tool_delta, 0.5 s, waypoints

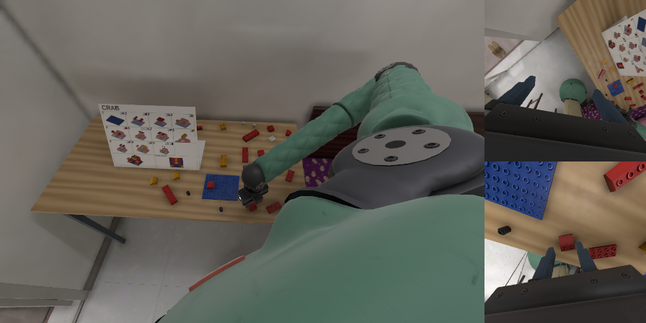R 42 779 345, 0 100 0, 86 0 51, 40. L -675 236 245, 0 100 0, 78 0 63, 110. Head -39 54. Camera 1552, 0 82 58, 100 0 0

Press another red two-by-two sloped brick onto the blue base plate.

R494504502500500503500 L501501501500500500500 E500500
